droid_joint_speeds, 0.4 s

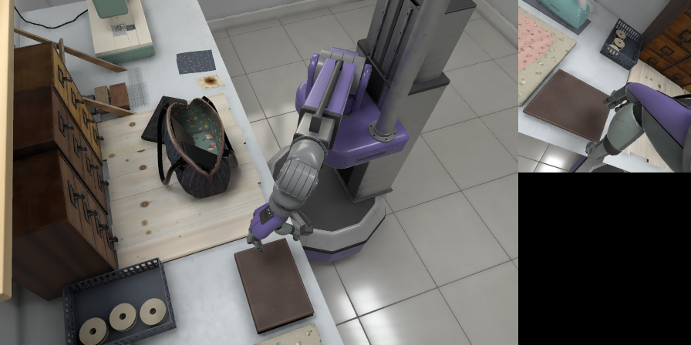R joints -53 109 80 -13 -95 60, 417 451 140, -31 14 -94, 94 -13 -33, 77, tips 15 1 122, 21 93 122, 4 93 123, -13 94 120, -28 94 103. Torso joints 436. Camera 575 785 1016, -17 -52 -84, -95 32 0

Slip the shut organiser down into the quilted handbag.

[0.16, -0.21, 0.045, 0.27, 0.58, 0.12, 0.17, 0.000, 0.000, 0.000, 0.000, 0.000, 0.000, 0.000, 0.000, 0.000, 0.000, 0.000, 0.000, 0.000, 0.000, 0.000, 0.000]
